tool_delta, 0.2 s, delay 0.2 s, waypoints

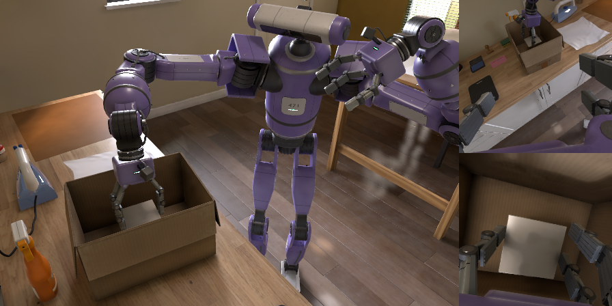R -236 645 666, 6 97 -25, -89 -6 -45, 94. L 259 354 787, -80 58 -15, -19 0 98, 128. Camera 778, 0 56 83, 100 0 0

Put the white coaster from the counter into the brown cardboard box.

R487495546500504499496 L500500500
